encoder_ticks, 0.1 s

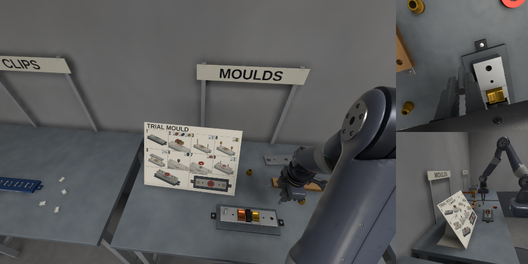R joints 10 36 106 0 38 -107, 431 -63 127, 0 0 -100, -99 -14 0, 11. Torso joints 586. Base. Camera 21 173 796, 70 17 -69, 24 -97 0
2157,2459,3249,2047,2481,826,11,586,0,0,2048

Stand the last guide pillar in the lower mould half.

2139,2432,3337,2049,2423,843,0,586,0,0,2048
